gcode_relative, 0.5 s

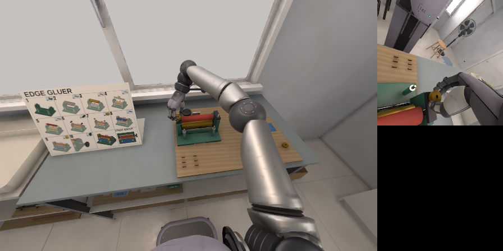R 537 -24 928, -1 -2 -100, -66 75 -1, 19, tips 12 23 104, 20 54 106, 5 55 105, -8 36 47. Base. Head -8 49. Camera 129 -12 1330, 65 -10 -75, -15 -99 0

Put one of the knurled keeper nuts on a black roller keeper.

G91 G1 X-0.1 Y0.5 Z-4.9 A-0.1 B-0.3 C-31.0 S3.9
